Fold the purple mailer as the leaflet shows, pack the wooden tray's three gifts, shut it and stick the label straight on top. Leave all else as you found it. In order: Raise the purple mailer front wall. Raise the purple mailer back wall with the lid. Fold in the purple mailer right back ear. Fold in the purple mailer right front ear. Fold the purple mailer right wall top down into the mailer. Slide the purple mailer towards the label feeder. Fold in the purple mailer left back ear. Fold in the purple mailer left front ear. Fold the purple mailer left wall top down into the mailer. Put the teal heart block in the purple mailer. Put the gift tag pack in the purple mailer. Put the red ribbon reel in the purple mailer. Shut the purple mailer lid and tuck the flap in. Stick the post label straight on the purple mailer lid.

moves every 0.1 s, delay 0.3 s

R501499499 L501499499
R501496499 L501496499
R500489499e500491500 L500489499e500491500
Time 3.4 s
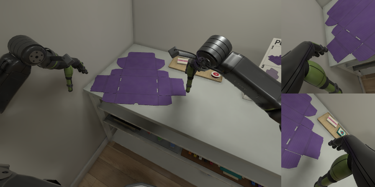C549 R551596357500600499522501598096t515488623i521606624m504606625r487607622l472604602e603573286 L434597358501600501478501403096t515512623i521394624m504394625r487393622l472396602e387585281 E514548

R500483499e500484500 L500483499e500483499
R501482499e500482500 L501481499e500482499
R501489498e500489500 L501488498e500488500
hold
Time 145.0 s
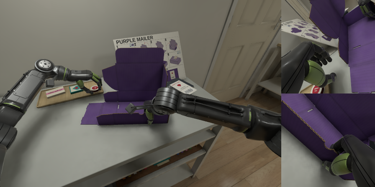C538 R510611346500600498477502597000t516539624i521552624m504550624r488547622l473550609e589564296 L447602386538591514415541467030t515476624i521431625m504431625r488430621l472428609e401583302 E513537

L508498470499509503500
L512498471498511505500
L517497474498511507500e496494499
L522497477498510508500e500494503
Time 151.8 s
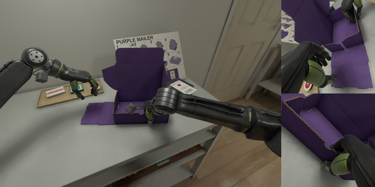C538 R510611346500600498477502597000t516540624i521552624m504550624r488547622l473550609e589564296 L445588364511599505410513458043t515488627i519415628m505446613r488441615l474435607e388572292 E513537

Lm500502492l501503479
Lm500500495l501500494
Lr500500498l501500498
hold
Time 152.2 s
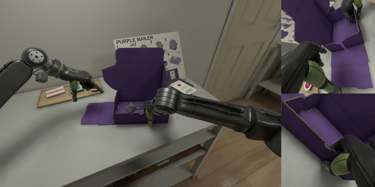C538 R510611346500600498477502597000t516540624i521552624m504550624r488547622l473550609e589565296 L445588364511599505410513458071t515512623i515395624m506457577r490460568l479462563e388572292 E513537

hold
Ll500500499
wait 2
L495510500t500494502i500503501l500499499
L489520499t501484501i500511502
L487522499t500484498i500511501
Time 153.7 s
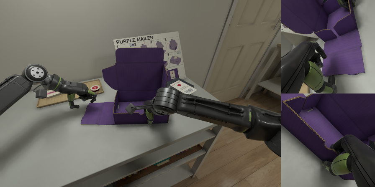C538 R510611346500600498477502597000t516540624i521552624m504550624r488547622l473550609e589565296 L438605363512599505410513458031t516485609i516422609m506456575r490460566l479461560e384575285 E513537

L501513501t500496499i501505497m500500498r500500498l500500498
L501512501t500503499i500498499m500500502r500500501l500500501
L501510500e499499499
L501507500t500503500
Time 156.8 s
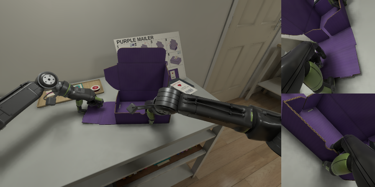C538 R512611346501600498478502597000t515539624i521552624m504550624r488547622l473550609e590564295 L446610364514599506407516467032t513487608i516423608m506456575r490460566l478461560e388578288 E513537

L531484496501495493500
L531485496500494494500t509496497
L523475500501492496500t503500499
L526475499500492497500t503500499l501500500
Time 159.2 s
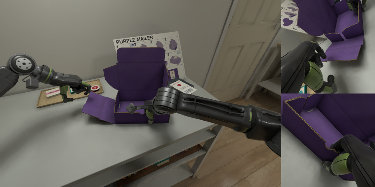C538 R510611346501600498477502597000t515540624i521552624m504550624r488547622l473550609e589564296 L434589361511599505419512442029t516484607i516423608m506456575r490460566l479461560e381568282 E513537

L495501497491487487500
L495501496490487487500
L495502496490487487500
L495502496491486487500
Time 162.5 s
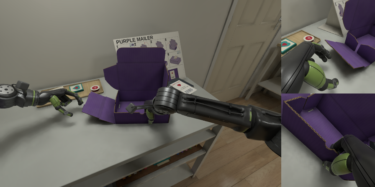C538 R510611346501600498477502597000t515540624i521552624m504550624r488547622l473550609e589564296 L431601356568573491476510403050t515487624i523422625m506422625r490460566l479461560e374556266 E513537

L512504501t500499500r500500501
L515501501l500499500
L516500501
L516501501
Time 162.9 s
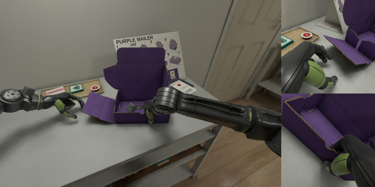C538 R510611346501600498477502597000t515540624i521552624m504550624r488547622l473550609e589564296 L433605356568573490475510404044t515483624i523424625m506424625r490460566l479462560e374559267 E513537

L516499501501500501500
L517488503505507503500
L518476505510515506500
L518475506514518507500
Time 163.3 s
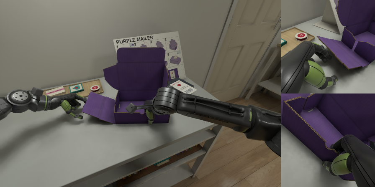C538 R510611346501600498477502597000t515540624i521552624m504550624r488547622l473550609e589564296 L440606356567573491475510404044t515483624i523424625m506424625r490460567l478461560e375561269 E513537

L517479505515518506500
L517482505515518505500e509511517
L516485506516518504500
L516488506516518503500i501499500
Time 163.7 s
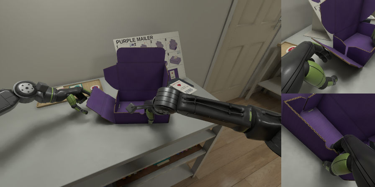C538 R510611346501600498477502597000t515540624i521552624m504550624r488547622l473550609e589564296 L447597358558581490454522414044t515483624i523424625m506423625r490460567l478461560e378567275 E513537

L516490505515519503500
L517491506514519503500
L518493507514519502500
L519495506515519502500
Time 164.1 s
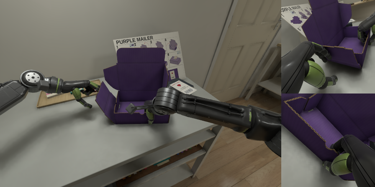C538 R510612346501600498477502597000t515540624i521552624m504550624r488547622l473550609e589565296 L454592360551586495432537437044t515483624i524424625m506423625r490460567l478461560e383573284 E513537

L521496506514519501500
L526498506513517501500m501500500
L529501505512514502500
L526505503507508503500
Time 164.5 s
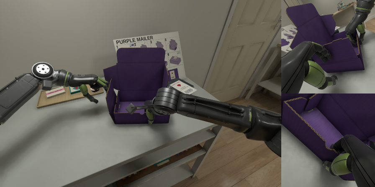C538 R510612346501600498477502597000t515540624i521552624m504550624r488547622l473550609e589565296 L462589364547588501415545473044t515483624i524424625m506424625r490460567l478461560e392579294 E513537

L520508501502503503500
L515511500500500505500i500495501m500499500e505499505
L512515500499500508500i500494501e504497505
L507517500499500511500m500498500
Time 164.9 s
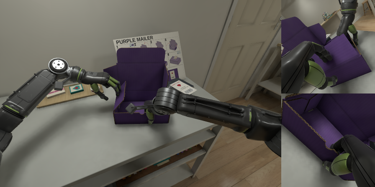C538 R510612346501600498477502597000t515539624i521552624m504550624r488547622l473550609e589565296 L472590365544590505411544490042t515483624i524428625m507425625r490460567l478461560e399581301 E513537

L503518500498499514500
L501513498497499516500i500501500
L502507495496500517500m499499501
L503504494495500517500m499501501
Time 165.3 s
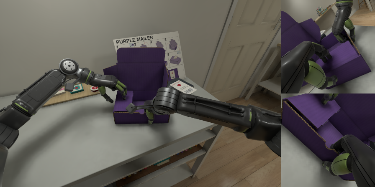C538 R510611346501600498477502597000t515540624i521552624m504550624r488547622l473550609e589564296 L475596365532595504406532490045t515483624i524422626m507424624r490460567l478461560e401579304 E513537

L503503494495499518500i500501500
L502504496495499518500m500503500
L502505499495500518500
L502506501495500518500m501504500
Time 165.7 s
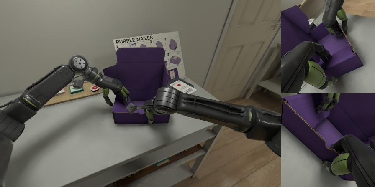C538 R510611346501600498477502597000t515540624i521552624m504550624r488547622l473550609e588564296 L475599363507600497401507488046t515483624i524423626m506421626r490460567l478461560e406575309 E513537

L502505501495500517500
L501503501497500511500
Lm500502500
hold
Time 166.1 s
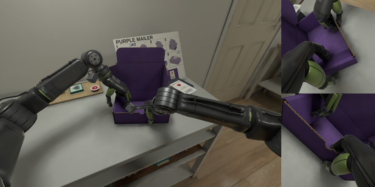C538 R510611346500600498477502597000t515540624i521552624m504550624r488547622l473550609e588564296 L475601362480597490403479488045t515483624i524424626m506423626r490460567l478461560e415570315 E513537

hold
L501501498507500507500t500495500i500506500m500502499
L503503496513500513500
L502503497512500511500i500506500m500501500
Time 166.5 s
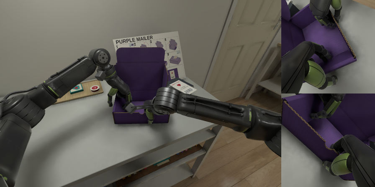C538 R510611346500600498477502597000t515540624i521552624m504550624r488547622l473550609e588564296 L475602362474596488404473489044t515483624i524424626m507424626r490460567l478461560e416570316 E513537

L501503498509500507500t500496500i500501500
L499503499508500503500t500496500
L499502500508501501500t500496500
L498502501508501500500t500496500e491497496
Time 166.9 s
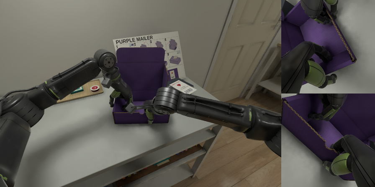C538 R510611346500600498477502597000t515540624i521552624m504550624r488547622l473550609e588564296 L476602362460592502409461484036t515478624i524429626m507425625r490460567l478461560e416568316 E513537

L498502501508501500500t500496499i499504499m500503499r500500499
L499501501506501500500t500494499i499506499m500504499r500500498l501500499
Li499507499m500504499r500500497l501500498
Lt501495499l500500498
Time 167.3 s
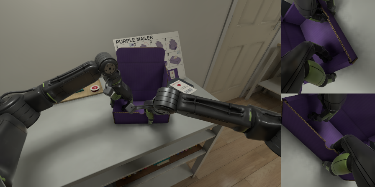C538 R510611346500600498477502597000t515540624i521552624m504550624r488547622l473550609e588564296 L475603362459590514410462480033t515474624i524428626m507425625r490460567l478461560e412568314 E513537

Lt501493499i499507499m499503500r500499498l500500498
Lt501492498m499504499r500499498l500500498
Lt501491498i499508498
Lt501490498i499509498m500505499r500500498
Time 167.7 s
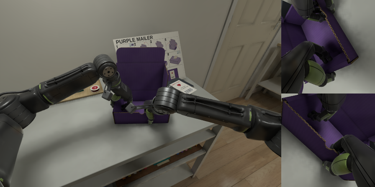C538 R510611346500600498477502597000t515540624i521552624m504550624r488547622l473550609e588564296 L476603362459590517410463479027t515472624i524430626m506429625r490459563l479461557e411568314 E513537

hold
L499501501500500500500t501489497i499510498m500506498l500499499
L499500500500500499500t501488497m500507498
L498500500500500499500t501487496i499511497m500508497r500499499
L499500500500501498500t501486496i498512497m500508498l500500499
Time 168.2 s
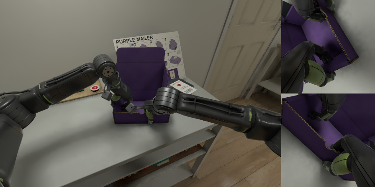C538 R510611346500600498477502597000t515540624i521552624m504550624r488547622l473550609e588564296 L476603362460590517409463479026t515471624i524431625m506429625r490459561l479460556e411568314 E513537

L499500500500501498500
L499499500500500498500t502484496i498512497m499508498r499500499
L499499501500500498500t502483495i499512497
L499499501500501498500t502481494i499513497m500509497r500500499l501500499
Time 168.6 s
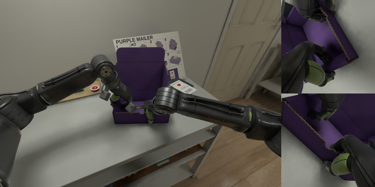C538 R510611346500600498477502597000t515540624i521552624m504550624r488547622l473550609e588564296 L476603362463591518408467480023t515469623i524433625m506431624r490458560l478460555e409569313 E513537

Lt502480493i499513496m500510497
L499499500501500498500t502479493i498514496m500510497r500499499
L499499500501500498500t501478492i498514495m499510496l500499499
L499499500500501498500t502477492i498514496m499510497r500499499
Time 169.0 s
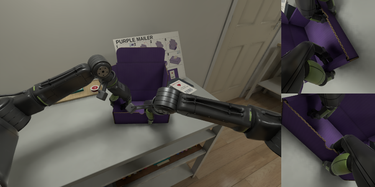C538 R510611346500600498477502597000t515540624i521552624m504550624r488547622l473550609e588564296 L475603362467593519406470481020t516468623i524434625m506432624r490458559l479460554e408569312 E513537

L500499500500501498500t502477491i498514496m500510496r500500499
L501499501500500497500t502476490i498513496m500510497r500500499l500500499
L501499500500500497500t502475489i498514495m500510496
L501498500500501498500t502474489r500500499
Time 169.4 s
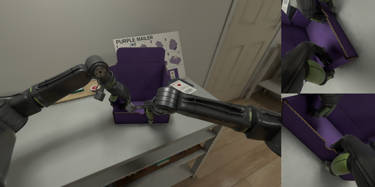C538 R510611346501600498477502597000t515540624i521552624m504550624r488547622l473550609e588564296 L475603362470593520405474481013t516465623i523438624m506436623r490457558l478459553e406570310 E513537

L502498500500501498500t503474489i498512496m499508497
L502498500500501497500t503473488i498512496m499508497
L502498500501501497500t503472487i498514495m499510496r500499499l500499499
L502498500501501497500i498515494
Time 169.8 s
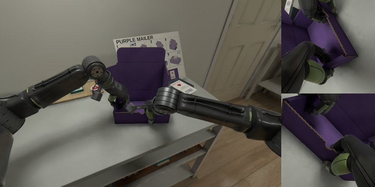C538 R510611346501600498477502597000t515540624i521552624m504550624r488547622l473550609e589564295 L475603362474595520404478482005t515462623i523443624m506441622r490458557l478459552e405570309 E513537

L502498500500501497500m500511495
L502498500500500497500t503472486
hold
hold
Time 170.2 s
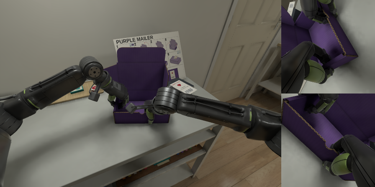C538 R510611346501600498477502597000t515540624i521552624m504550624r488547622l473550609e589564295 L474602362479595521403482483004t515461623i522443624m506441623r490457556l478458551e404571308 E513537

L502499501494501499500t502474488i499513495m499509496
L502501502487501497500t502478491i499511496m499507497
L502503502485500497500t501482493i499509497m499505498
L502505502485500497500t501484494i499508497m500504499
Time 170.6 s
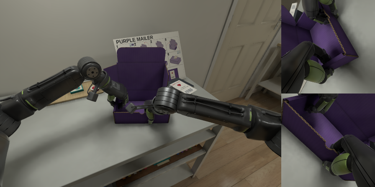C538 R510611346501600498477502597000t515540624i521552624m504550624r488547622l473550609e589564295 L474602362480596520403483483004t515461623i522443624m507441623r490457556l478458551e404571308 E513537

L501508502486500498500t501485494i499506497m500502499
L501510501488500499500t501485495i499505498m500501500
L501512500493501500500t501486495
R498512497 L501514500t501486495i499504499
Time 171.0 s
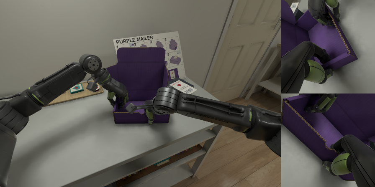C538 R510611346501600498477502597000t515540624i521553624m504550624r488547622l473550609e589564296 L474603363486599497402485487005t515463623i523444624m506442623r490457556l478458551e409571312 E513537

L500514500t503485495
hold
Lt503485495
hold
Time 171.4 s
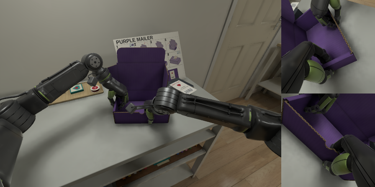C538 R510611346501600499477502597000t515540624i521553624m504550624r488548622l473550609e588565296 L475604363486599493402486489006t514464624i523445624m506442623r490457554l478458551e410572313 E513537

hold
Lt502485495
L500512499t502489497i500502499r499500501
L499508500499500497500t501496499i500501500r500500501
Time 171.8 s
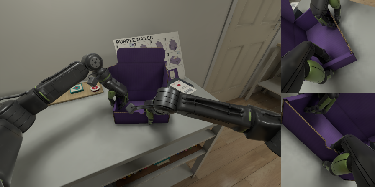C538 R510611346500600499477502597000t515540624i521553624m504550624r488548622l473550609e588565296 L475604363486599494402485489006t514464624i523445624m506442623r490457554l478458551e410572313 E513537

L498504500500500493500t500501500i500499500m500499500
L497499500501500490500t500503499i500496500m500496500
L496493500502500489500t500504499i500494500m500494500
L496483498503500488500t500512500i500486501m500489502r500501502l501502502
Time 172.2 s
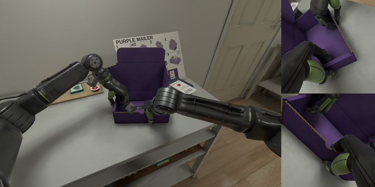C538 R510611346500600498477502597000t515540624i521553624m504550624r488548622l473550609e588564296 L475604363489599495401489489007t514466624i523445624m506443623r490456554l478458551e408573311 E513537

L496473497504499488500i501488501m500490502r500502506l500501503
L495466496503498491500t501507501i501491501r500504506l501502505
L492464495501496494500m500497501r499502506l500501503
L482469495500495496500r499500504l501502503
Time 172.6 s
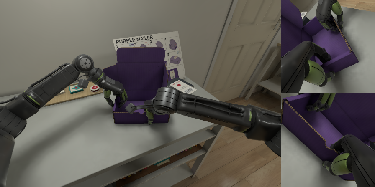C538 R510611346500600498477502597000t515540624i521553624m504550624r488548622l473550609e588564295 L474598362506600499401505489026t514475624i523434625m506433624r491457556l478459552e403574307 E513537

L471475496500494498500m500499500r500499503l501501503e481487486
L466479498500494500500m500499500r500500502e481486485
L467481498500494500500r500500502
L480489498l500500501
